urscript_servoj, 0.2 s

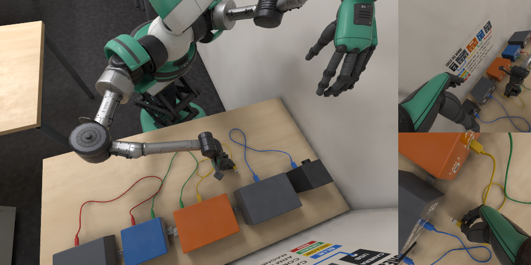R joints 112 62 -104 114 -98 54 -1, 579 -150 800, 56 69 -46, -19 -43 -88, 2, tips 20 57 119, 22 76 128, 4 72 127, -9 33 68, -20 34 62. L joints 130 5 -46 46 81 -97 -5, 594 -11 1220, 4 -7 -100, -61 78 -8, 96, tips 15 12 123, 21 -106 124, 4 -106 125, -13 -107 122, -28 -104 102. Torso joints 127. Base. Camera 581 -434 1516, -25 36 -90, 75 66 6
servoj([1.9503, 1.0820, -1.8170, 1.9876, -1.7033, 0.9496, -0.0256]) # right
rq_move(250) # right
set_thumb([0.020, 0.057, 0.119]) # right
set_index([0.022, 0.076, 0.128]) # right
set_middle([0.004, 0.072, 0.127]) # right
set_ring([-0.009, 0.033, 0.068]) # right
set_little([-0.020, 0.034, 0.062]) # right
servoj([2.2736, 0.0885, -0.8099, 0.7951, 1.4135, -1.6968, -0.0957]) # left
rq_move(0) # left
set_thumb([0.015, 0.012, 0.123]) # left
set_index([0.021, -0.106, 0.124]) # left
set_middle([0.004, -0.106, 0.125]) # left
set_ring([-0.013, -0.107, 0.122]) # left
set_little([-0.028, -0.104, 0.102]) # left
set_torso([0.127])
set_base([0.000, 0.000, 0.0000])

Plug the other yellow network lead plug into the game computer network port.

servoj([1.9356, 1.0592, -1.7970, 1.8841, -1.6164, 0.9543, -0.1391]) # right
rq_move(255) # right
set_thumb([0.021, 0.075, 0.107]) # right
set_index([0.021, 0.057, 0.125]) # right
set_middle([0.004, 0.065, 0.125]) # right
set_ring([-0.009, 0.033, 0.067]) # right
set_little([-0.019, 0.034, 0.062]) # right
servoj([2.2735, 0.0890, -0.8097, 0.7968, 1.4137, -1.6971, -0.0947]) # left
set_base([0.000, 0.000, 0.0001])
